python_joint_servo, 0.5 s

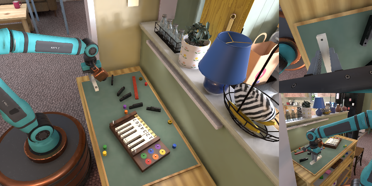R joints -56 -18 130 0 68 105, 275 323 74, 0 0 -100, 76 66 0, 20. Camera 805 -502 863, -19 70 -68, 95 31 5
arm.servo_j([-0.984, -0.311, 2.269, 0.005, 1.181, 1.838])
arm.gripper.move(0.020)

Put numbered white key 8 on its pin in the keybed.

arm.servo_j([-0.784, -0.331, 2.218, -0.005, 1.255, 1.258])
arm.gripper.move(0.014)
